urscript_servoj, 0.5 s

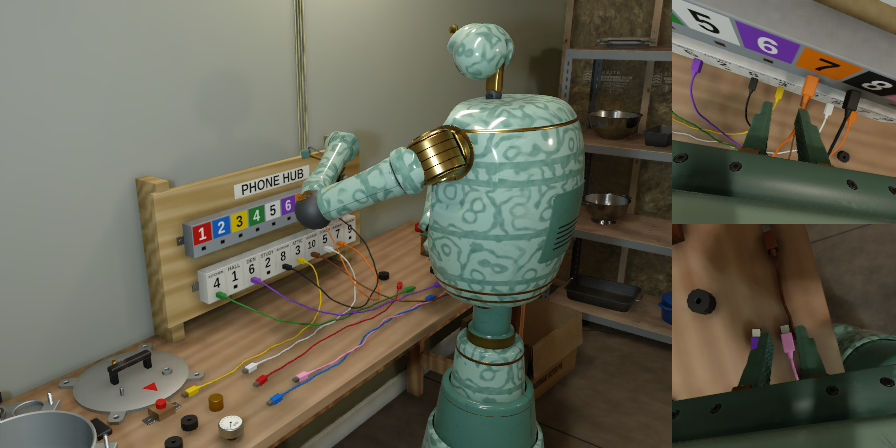R joints 80 17 -137 114 -143 95 -5, 243 -208 70, -3 -49 -87, -100 4 1, 26. L joints 62 24 -60 106 82 -128 113, 521 110 303, 48 5 -87, 11 -99 0, 26. Torso joints 448. Base. Camera -653 1362 818, 62 -72 -32, -76 -65 -2
servoj([1.3904, 0.2892, -2.3920, 1.9961, -2.5041, 1.6586, -0.0933]) # right
rq_move(194) # right
servoj([1.0785, 0.4147, -1.0400, 1.8440, 1.4352, -2.2328, 1.9705]) # left
rq_move(194) # left
set_torso([0.448])
set_base([0.000, 0.000, 0.0000])

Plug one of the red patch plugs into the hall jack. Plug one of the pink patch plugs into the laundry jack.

servoj([1.3748, 0.2764, -2.3934, 1.9833, -2.5122, 1.6556, -0.0893]) # right
servoj([1.1280, 0.8055, -1.1062, 2.0552, 1.9361, -2.3377, 2.5378]) # left
set_base([0.000, 0.000, 0.0001])
